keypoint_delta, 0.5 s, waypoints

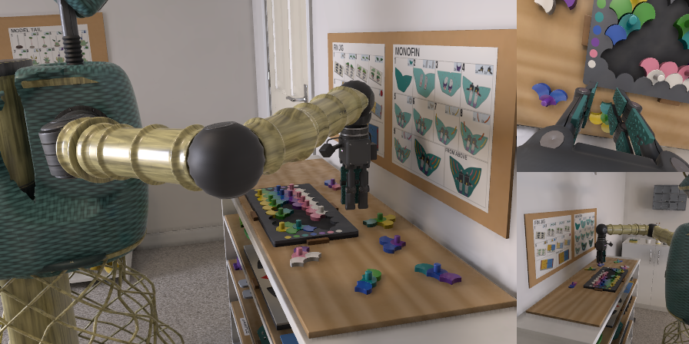R 202 389 1181, -1 100 1, -9 -1 100, 30. Base. Camera 479, -1 26 97, 100 5 0

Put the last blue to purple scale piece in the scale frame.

R556518400500500498501500498 B500500500
